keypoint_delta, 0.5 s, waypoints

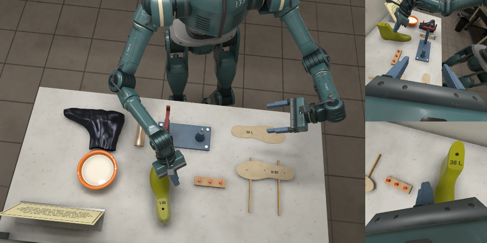R 22 1219 233, 27 82 -51, -88 -1 -48, 0. L 353 1048 429, -83 55 8, 10 0 99, 85. Base. Camera 1346, 4 93 37, 100 -4 0

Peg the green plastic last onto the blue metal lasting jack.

R487484488528507519436507488 L501494500 B500500500
